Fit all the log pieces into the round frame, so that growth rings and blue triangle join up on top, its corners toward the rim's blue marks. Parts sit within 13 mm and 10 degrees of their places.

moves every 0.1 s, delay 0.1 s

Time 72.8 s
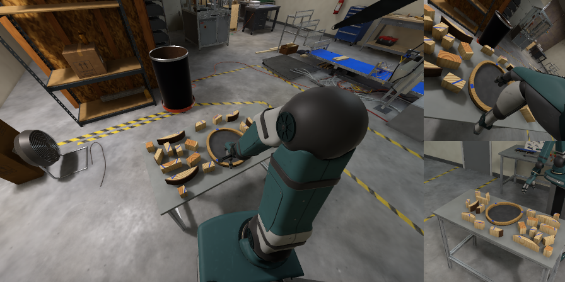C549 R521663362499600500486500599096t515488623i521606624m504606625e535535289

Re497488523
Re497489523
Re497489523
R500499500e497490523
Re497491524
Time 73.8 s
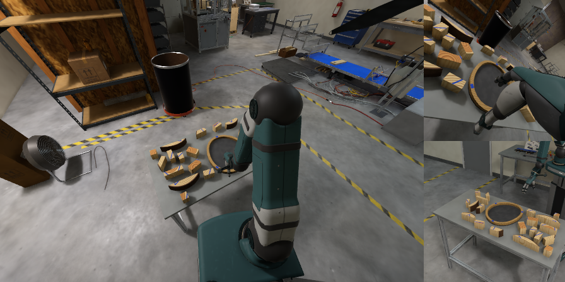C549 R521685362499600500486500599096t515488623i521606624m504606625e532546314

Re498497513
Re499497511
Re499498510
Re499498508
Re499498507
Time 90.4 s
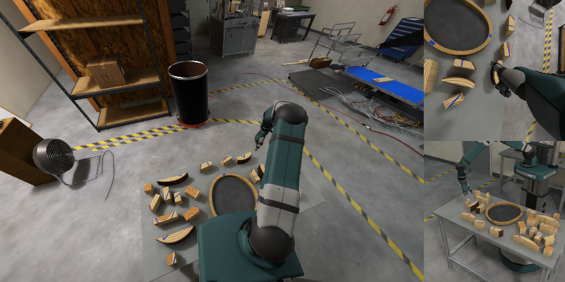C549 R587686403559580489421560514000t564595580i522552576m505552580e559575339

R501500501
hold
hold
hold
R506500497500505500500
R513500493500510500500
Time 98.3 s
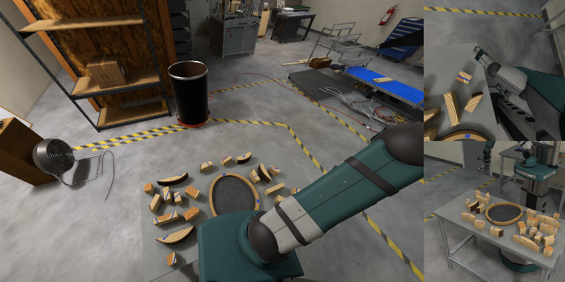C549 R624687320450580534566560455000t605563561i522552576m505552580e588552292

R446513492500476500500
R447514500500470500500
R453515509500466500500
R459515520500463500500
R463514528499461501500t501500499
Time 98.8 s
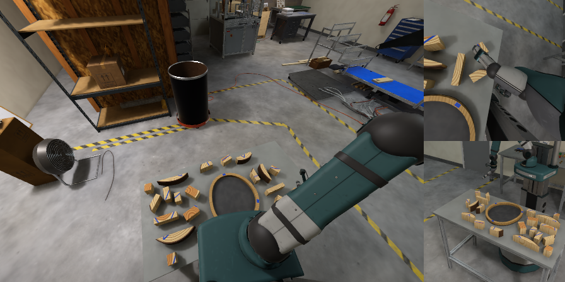C549 R596694317440580506580560492000t606561560i522552576m505552580e583550298

R462513532499462501500
R459512533500463500500
R456509530501466500500t500500499
R454508528500468500500t501499499
R451507525500468500500
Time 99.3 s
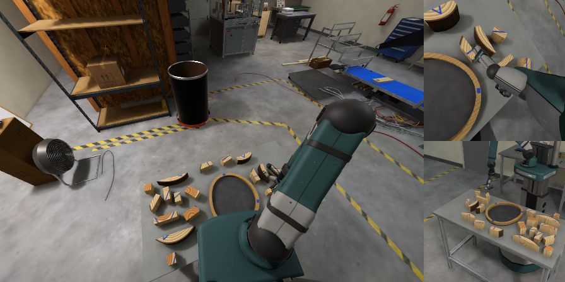C549 R574700331450580466566560545000t607561559i522552576m505552580e572555316

R449507521500469500500t501499499
R447506517501470500500t501499499
R445505513501470500500t501498499
R444505509500471500500t501498499
R444506505500471500500t501499499
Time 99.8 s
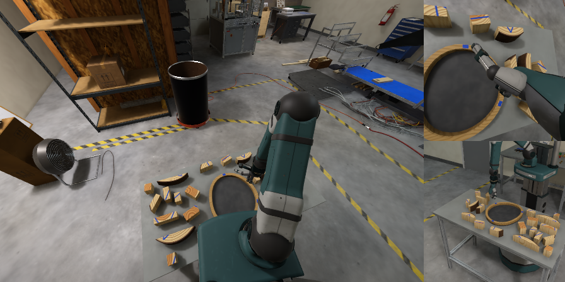C549 R547704340478580444529560574000t609559557i522552576m505552580e550558329

R443506500500471500500t501499499
R443505496500471500500
R443505492500471500500t501499499
R443505488501470500500
R444506484501470500500
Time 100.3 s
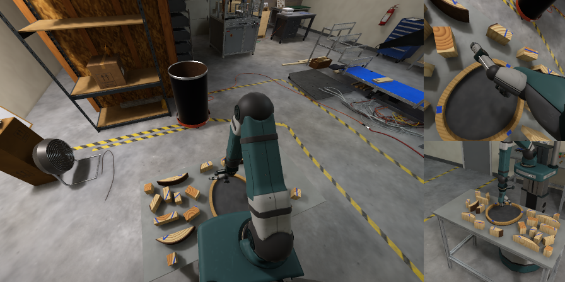C549 R518707339511579440485561578000t610558556i522552576m505552580e524561331

R446506480500470500500t501500499
R448507475500469500500
R450507471500468500500
R452508468500466500500t501500499
R453510465500465500500
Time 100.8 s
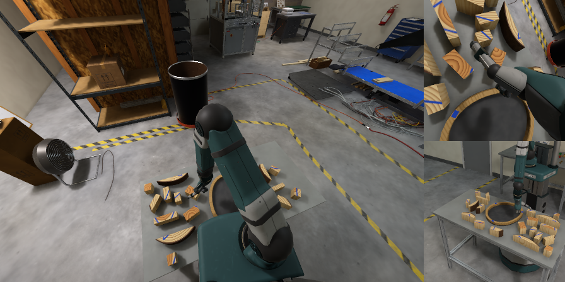C549 R491710327543580457444561556000t611558555i522552576m505552580e498564322

R458511463500463501500
R463512461500462501500t501499499
R470512464500464501500t500499500
R477511470500470500500
R486509479500479500500
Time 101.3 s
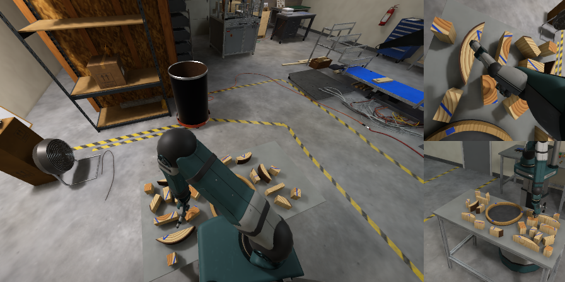C549 R471716308560580494421560507000t612557554i522552576m505552580e477570304

R493506488500487501500t500501500
R497502494500493501500
R499501497500497500500
R499501499500499500500t500499501
hold
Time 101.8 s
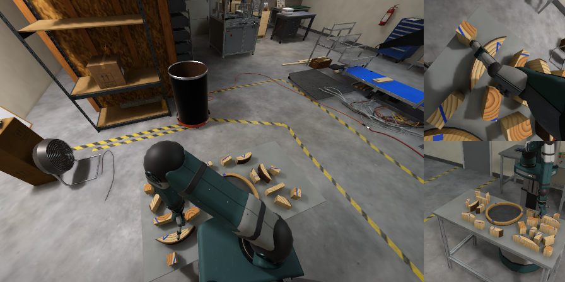C549 R467719302560580509421560488000t612558554i522552576m505552580e472573298

Rt500499501
hold
R499500498t501499499
R494503489500496500500
R489507481500492500500
R488514479500491500500t501499499
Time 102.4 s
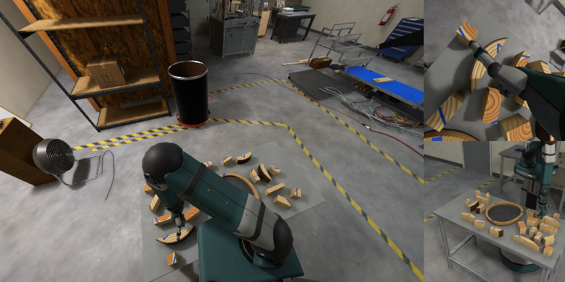C549 R465720300559580511421560486000t613556554i522552576m505552580e470574296

R489521482500493500500
R494527489500496500500
R498529496t500499500
R500523500t500498501
R500514501t500499501
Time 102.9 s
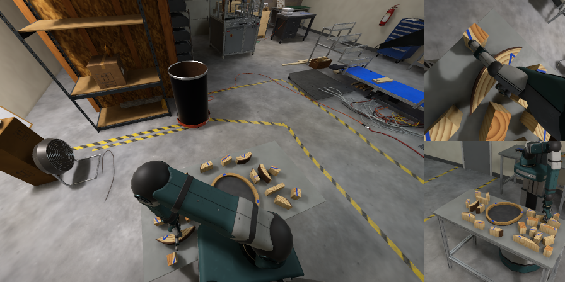C549 R461732293558580517424561478000t613555553i522552576m505552580e463585291

R500507500t500501501
hold
R500500500t500500501
Rt500498502
Rt497491512
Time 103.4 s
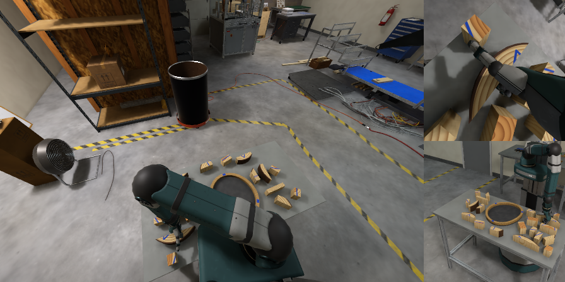C549 R461736293558580517423560478000t613555555i522552576m505552580e461589291

Rt497491512
Rt498490511
Rt487510515
Rt484514513
Rt484514511
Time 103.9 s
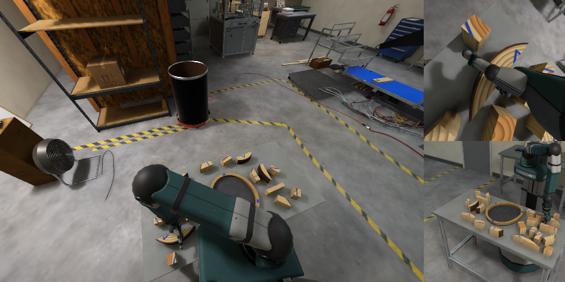C549 R461736293558580517423560478000t609546571i522552576m505552580e461589291

Rt483514506
Rt484514503
Rt484514500
Rt484513498
Rt484513496
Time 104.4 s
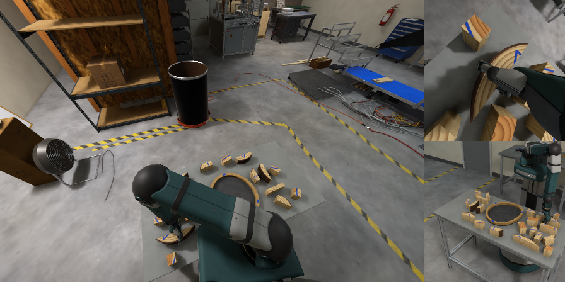C549 R461736293558580517423560478000t584569582i522552576m505552580e461589291

Rt483512496
Rt483512496
Rt487509498
Rt491506499
R500499500
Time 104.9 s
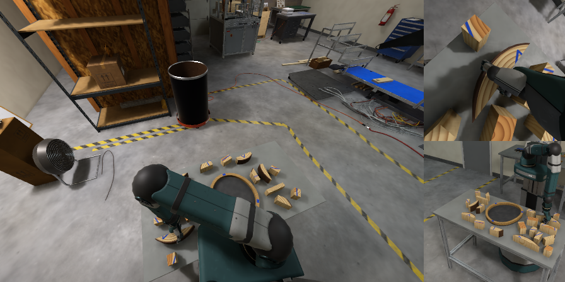C549 R461736293558580517423560478000t580573579i523552577m505552580e461589291

R500494500
R500486500
R501471500
R501459501500501500500
R505459503500508500500
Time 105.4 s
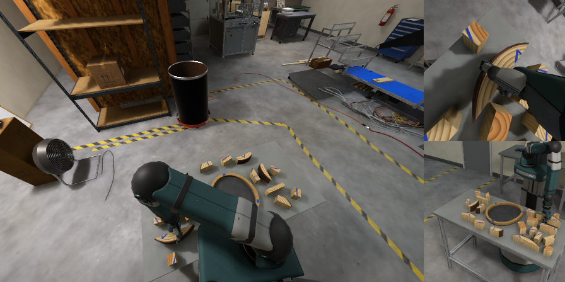C549 R461729293558580517423560478000t580573579i523552577m505552580e464582290

R510467506500517500500
R516482511500531500500
R521494516500543499500
R523499518500548499500
R523499517500547500500
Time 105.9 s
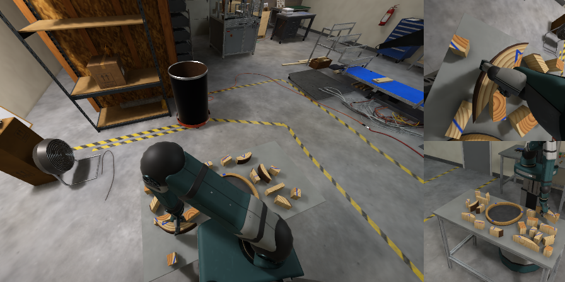C549 R467715297559580490421560513000t580573579i523552577m505552580e473569296

R523499518500547500500
R522500519500548500500
R522500522500548500500
R522499523500547500500
R523499525501548501500
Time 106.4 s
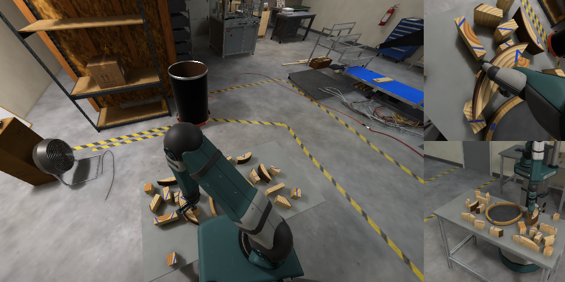C549 R478715305529579447463561570000t580573579i523552577m505552580e483568310

R524499526501548501500
R526500528500547500500
R528500529500547500500
R530499529500548500500
R532499528501548500500
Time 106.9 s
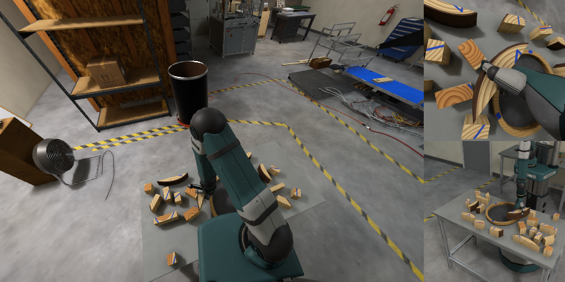C549 R490715320476580445533560573000t581573579i523552577m505552580e498567324

R534500528501547500500
R536500528501547500500
R538499527501548500500
R539499525501548500500
R540500523501548500500
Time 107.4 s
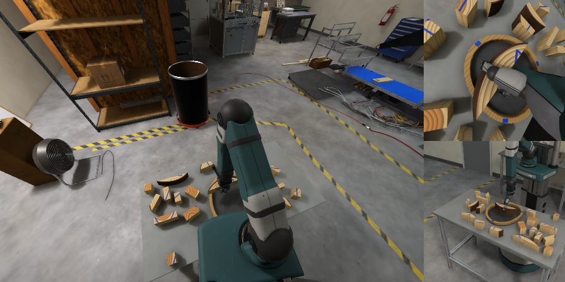C549 R507714337442580486578560518000t581573579i523552577m505552580e517567333

R542500521500548500500
R543499520500548500500
R543499518500548500500
R543500515501548500500
R541500512501545500500
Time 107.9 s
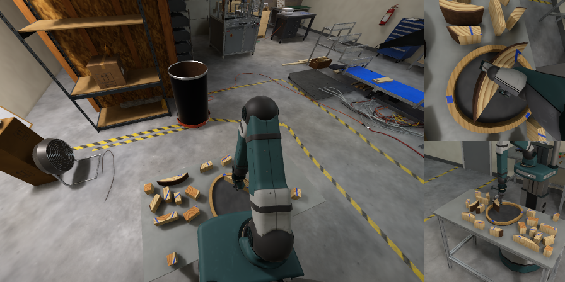C549 R531714350453580537562560450000t580573579i523552577m505552580e535567337

R532501508500535500500
R522502505500523500500
R511502503500513500500
R505501501500506500500
hold
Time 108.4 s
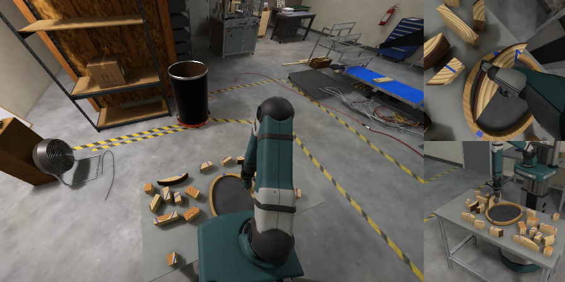C549 R547715355481580557525560424000t580573579i523552577m505552580e545568337

hold
hold
R500503501499501500500
R500506501499503500500
R500512501500503500500
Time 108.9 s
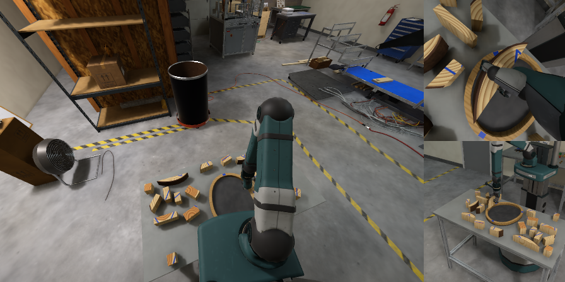C549 R547716356483580557523560423000t580573579i523552577m505552580e545569338

R500518501500502500500
R500522500
R500522500
R501519499
R502516500
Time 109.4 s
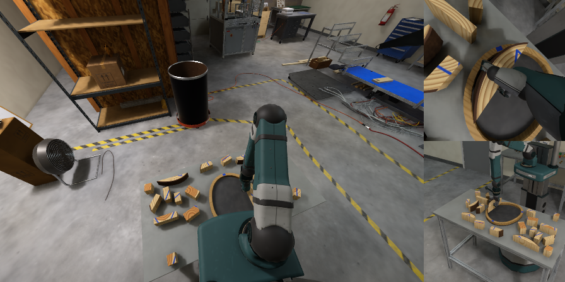C549 R547727356484580558521560423000t580573579i523552577m505552580e546578343

R503513500
R503510501
R502507501
R501504501
R501502500
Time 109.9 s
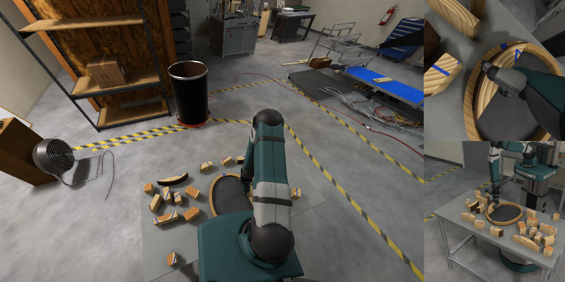C549 R549733357484580558521560423000t581573579i523552577m505552580e547585346

hold
hold
Rt511494496
Rt514492495
Rt514491495
Rt510492495
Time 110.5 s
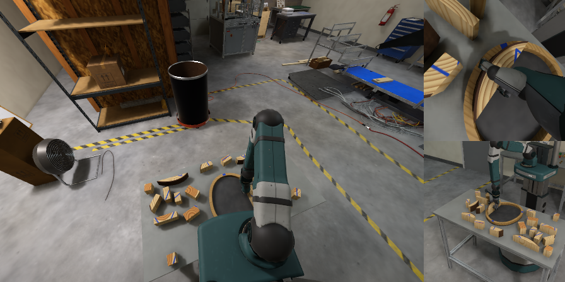C549 R549733356484580558521560423000t587570576i523552577m505552580e547586347

R500501500t507494495
Rt505495496
Rt505495496
Rt504496496
Rt503496496
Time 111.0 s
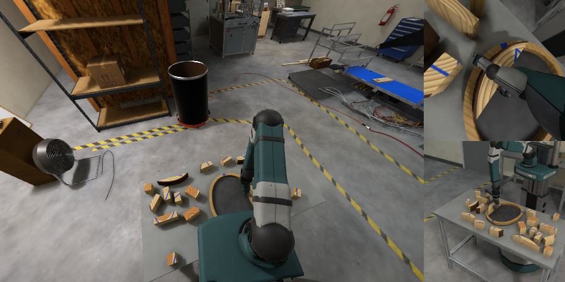C549 R549733356484580558521560423000t599560570i522552576m505552580e547586347

Rt503496497
Rt503496497
Rt503496497
R501499500t502501494
R500494500
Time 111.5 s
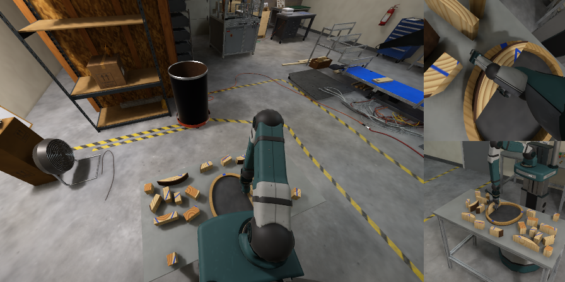C549 R549733356484580558521560423000t604554565i522551576m505552580e547586347

R499487500t500502496
R499474500t500501498
R499464500
R499469499
R500479500t499502500
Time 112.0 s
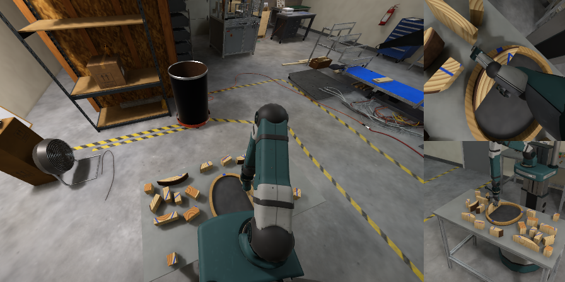C549 R548723356484580558521560423000t605556559i522551576m505552580e546575342

R500489501
R500495501t499502500
R500498500t499502500
hold
hold
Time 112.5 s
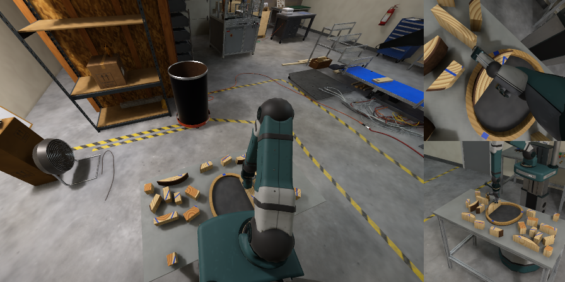C549 R548716356484580558521560423000t604558559i522551576m505552580e546569338

R502500501500493500500
R505500502500484500500
R510501502500473500500
R514501503500464500500
R519501503501459500500
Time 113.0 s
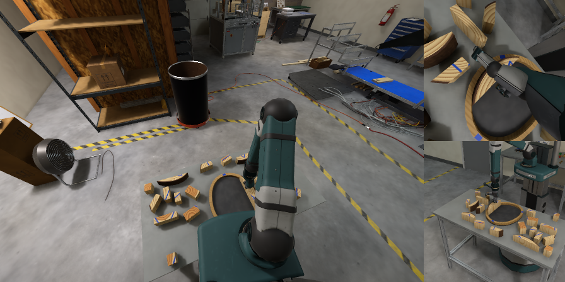C549 R550717357471580552538560430000t604559559i522551576m505552580e549570338

R522501502501457500500
R526500501500456500500
R529500503500456500500
R532501504500456500500
R535501506500455500500
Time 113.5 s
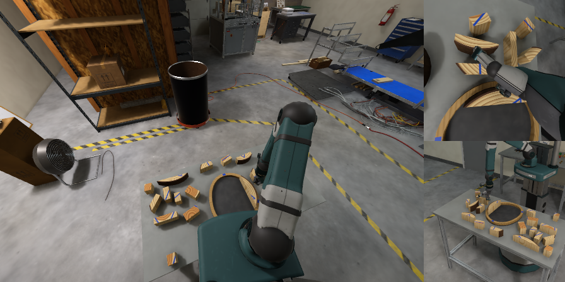C549 R562717357442580516577560479000t604559559i522551576m505552580e563571335

R538501508500454500500
R540501510500454500500
R543501513500452500500
R545500516500452500500
R545500520501451500500
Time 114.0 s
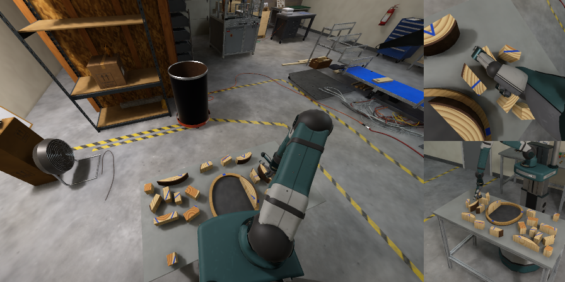C549 R583718360450580465566561545000t604559559i522551576m505552580e576577333

R544501523501451500500
R544501527500450500500
R542501531500450500500
R539501534501450500500
R536500535501451500500
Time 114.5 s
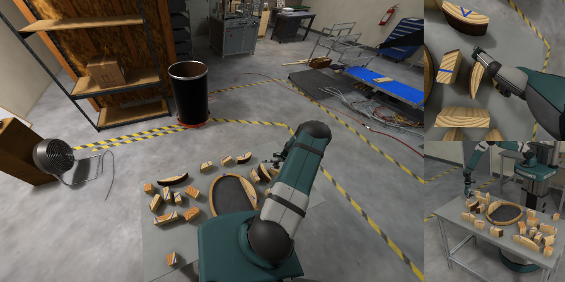C549 R609718373497579439503561579000t604559559i522551576m505552580e583590335

R531500537501452500500
R526501535501456500500
R518501527501467500500
R510500517501480500500
R504499509501490500500
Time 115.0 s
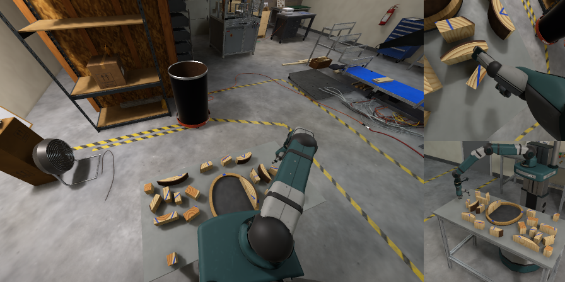C549 R626718391542580457444560557000t604559559i522551576m505552580e584608339

R501499504501496500500
R501500501
R501500500500500500500
R500500500
hold
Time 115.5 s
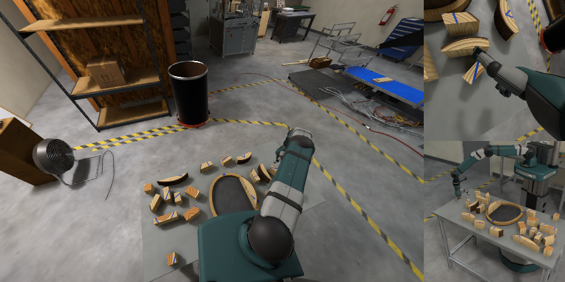C549 R627718394546580461439560551000t604559559i522551576m505552580e584611339

R499501498
R499504487500501500500
R500507476500502500500
R500513473500503500500
R499521476500503500500
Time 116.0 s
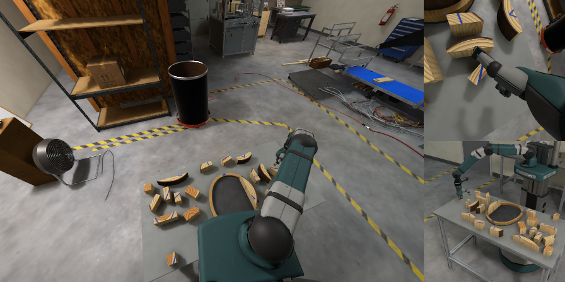C549 R627720389546580461439560552000t604559559i522551576m505552580e585607338

R499528486
R499529496
R500523500
R500515500
hold
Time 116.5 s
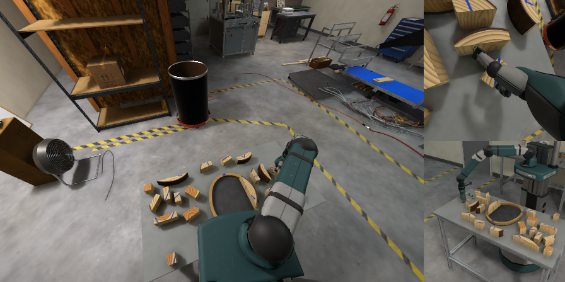C549 R627733382544580459441560554000t604559559i522551576m505552580e587613338

R500502500
hold
hold
R500499500t503485508
Rt501486510
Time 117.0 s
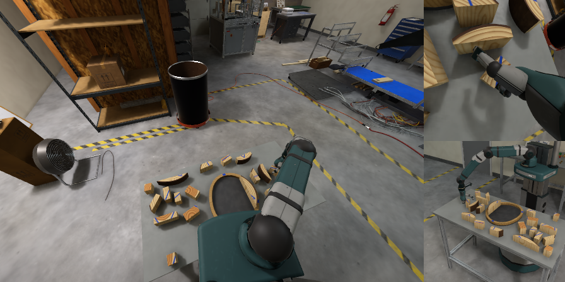C549 R627735382544580459441560554000t604559559i522551576m505552580e587615338

Rt491502514
Rt485513514
Rt485513512
Rt484514509
Rt484514506
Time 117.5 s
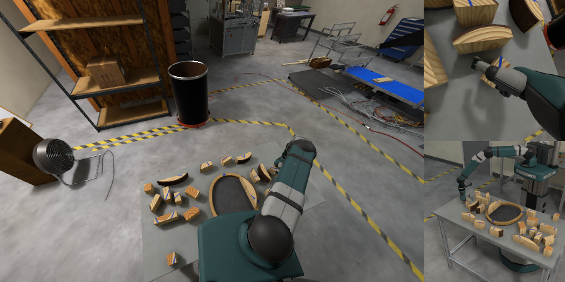C549 R627735382544580459441560554000t593559578i522551576m505552580e587615338

Rt484514504
Rt485513502
hold
Rt492506499
Rt491505497
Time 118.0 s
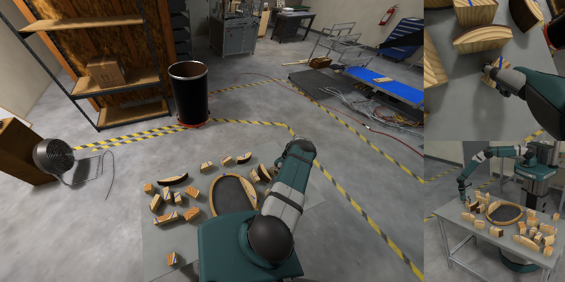C549 R627735382544580459441560554000t571578585i522551576m505552580e587615338

Rt493505496
Rt491505496
R500499500t490506496
R500494500t488507495
R500485500t487507495
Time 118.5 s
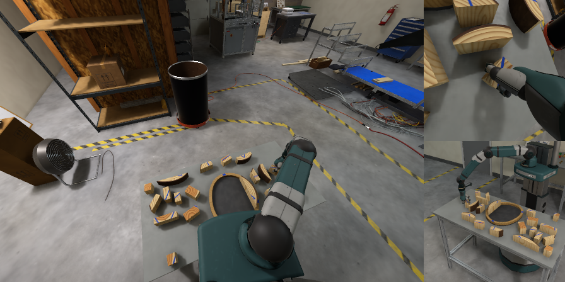C549 R627735382544580459441560554000t567582582i523552576m505552580e587615338

R500471500t486507495
R499459498500502500500
R493462491500511500500
R486471483500522500500
R476484474499535501500
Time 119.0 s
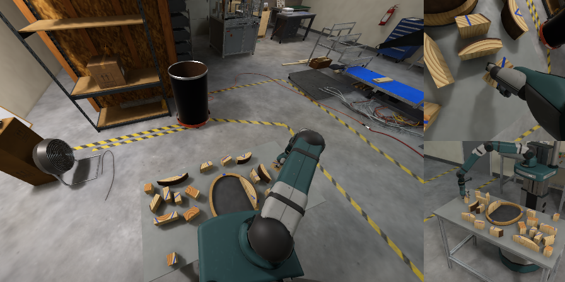C549 R626719381542580457445560558000t566584579i523552576m505552580e586599336

R467494466499544501500
R461499464500548500500
R457499467500549500500
R454499470499549501500
R452499473499549501500
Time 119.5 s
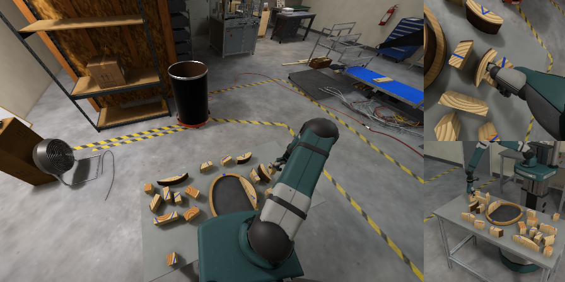C549 R606715363498580440503560580000t566584579i523552577m505552580e582581332

R450499476500549500500
R449499479500548500500
R449499484499546501500
R450499487499546501500
R453499490500544500500
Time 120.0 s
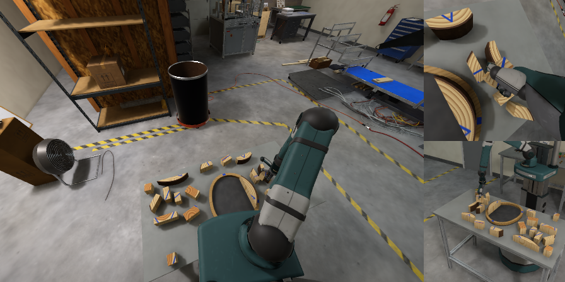C549 R577715351451580464564560547000t566584579i523552577m505552580e573571331

R454499492500543500500
R457499495500541500500
R460499498500541500500
R464499502500540500500
R466499504500539500500
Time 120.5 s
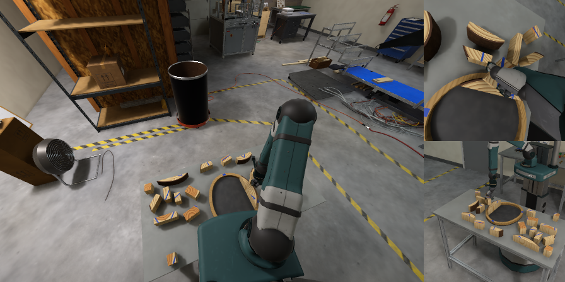C549 R552714349441580510579560487000t566584578i523551576m505552580e557567334

R467499501500540501500
R469499498500540500500
R472499495500540501500
R475499494500539501500
R482501494499530501500
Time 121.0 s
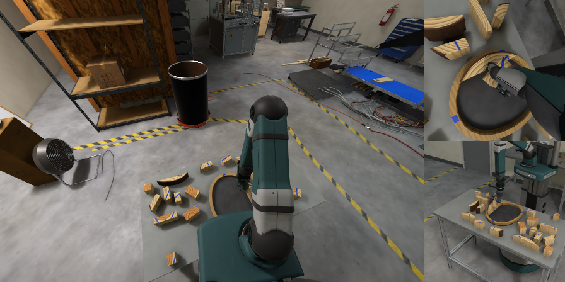C549 R536714350463580548549560437000t566585578i523551576m505552580e538566336

R490503496499520500500
R496502498500511501500
R499501499500504501500
hold
R500500500500500500500
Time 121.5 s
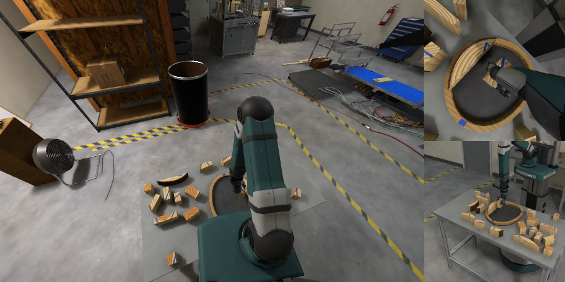C549 R531714349482580557524560424000t566584578i523551576m505552580e530567336

hold
hold
R500503500500499500500
R499507500500498500500
R499514499500497500500
R500520499
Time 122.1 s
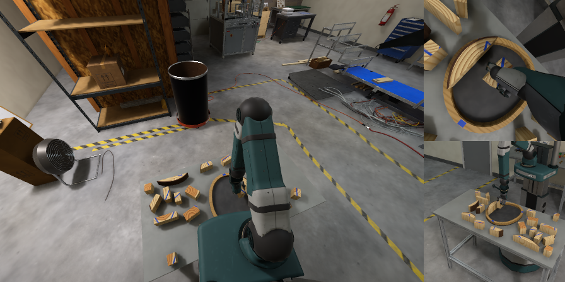C549 R530717349481580557526561425000t566585578i523551576m505552580e530568338

R500525500
R500526500
R500523500
R500519499
R500513499
